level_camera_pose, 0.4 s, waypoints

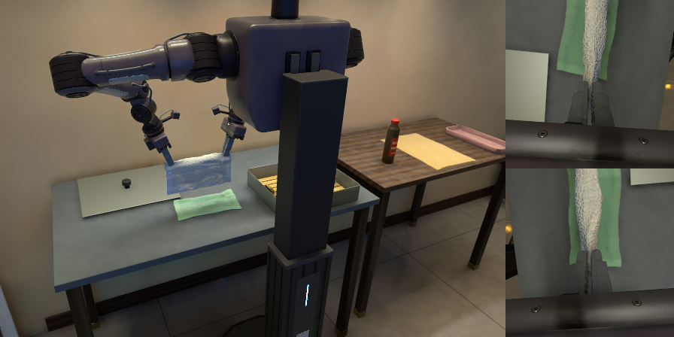R -90 587 1301, -31 94 -15, -44 0 90, 4. L -277 585 1213, 30 94 15, 44 0 -90, 4. Base. Camera 1630, 1 45 89, 100 -2 0
R477647575469594485456500590004 L431646553530594515544500410004 B500500500

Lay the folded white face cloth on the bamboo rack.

R477647575469594485456500590000 L431646553530594515544501410000 B500440500
